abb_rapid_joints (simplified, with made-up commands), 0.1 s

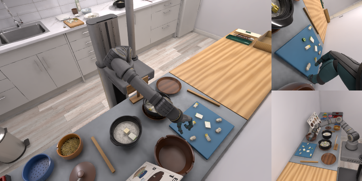R joints 48 60 56 77 -11 38 -96, 625 -36 86, 39 -11 -92, 27 96 0, 19, tips 13 17 105, 13 62 105, 6 36 62. Torso joints 568. Base. Camera 748 -408 727, -56 40 -72, 62 79 -5
MoveAbsJ [47.9,59.8,55.6,76.8,-10.7,38.3,-95.7], v10, fine, tool0;
g_MoveTo 19.2;
Set_thumb [12.5,17.3,104.6];
Set_index [12.8,61.8,105.1];
Set_middle [5.5,36.5,62.3];
Set_torso [568.4];
Set_base [0.0,0.0,0.0];

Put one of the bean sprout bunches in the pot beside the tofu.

MoveAbsJ [33.1,63.4,48.6,64.1,-11.6,37.6,-84.7], v600, fine, tool0;
g_MoveTo 19.6;
Set_thumb [12.7,17.2,104.6];
Set_index [12.8,62.3,105.1];
Set_middle [5.5,36.6,61.6];
Set_base [0.1,0.1,0.0];
